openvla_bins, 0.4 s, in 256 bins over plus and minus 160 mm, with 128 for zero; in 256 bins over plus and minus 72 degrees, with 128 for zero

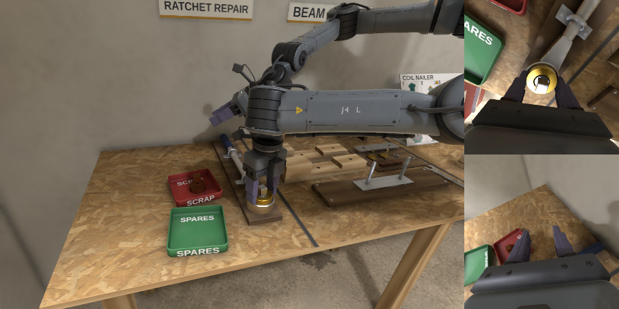R -48 -113 752, -83 44 33, 10 -48 87, 46. L 74 97 619, -3 87 48, 81 -26 52, 56. Base. Camera 443, 4 -88 -48

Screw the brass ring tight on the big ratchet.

128 128 128 128 128 128 124 128 128 127 127 150 140 184 128 128 128
